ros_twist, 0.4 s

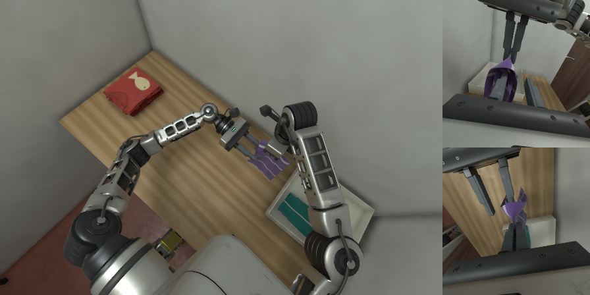R 517 28 1070, 0 -7 -100, 100 0 0, 3. L 495 68 1036, 0 -100 -6, -100 0 0, 37. Base. Camera 224 61 1653, 31 16 -94, 63 -77 8

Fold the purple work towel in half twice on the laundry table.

right_twist: {linear: {x: 0.000, y: 0.000, z: 0.000}, angular: {x: 0.00, y: 0.00, z: 0.00}}
right_gripper: {position: 0.004}
left_twist: {linear: {x: -0.001, y: -0.024, z: 0.002}, angular: {x: 0.00, y: 0.00, z: 0.00}}
left_gripper: {position: 0.037}
cmd_vel: {linear: {x: 0.000, y: 0.000}, angular: {z: 0.000}}
